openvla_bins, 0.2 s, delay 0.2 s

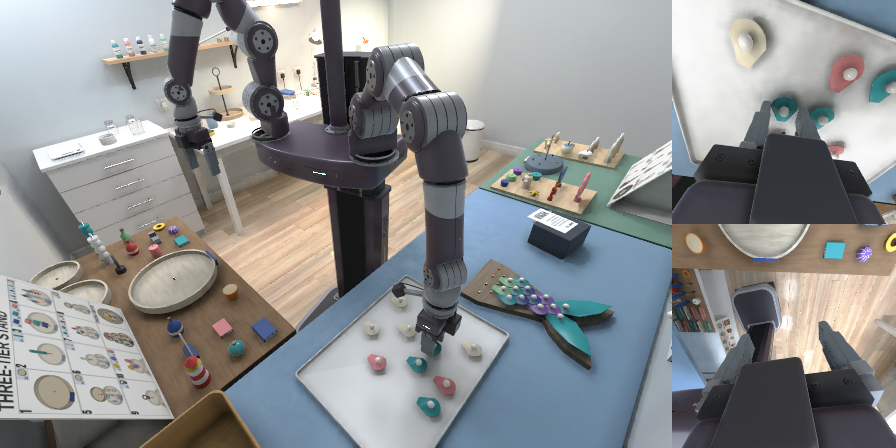R -403 -172 964, 8 81 58, -83 -27 49, 94. L 222 272 726, 7 81 58, -66 47 -58, 38. Base. Camera 1489, -8 -81 -58

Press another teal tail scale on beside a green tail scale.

128 128 128 128 128 128 255 128 128 128 129 129 129 0 128 128 128
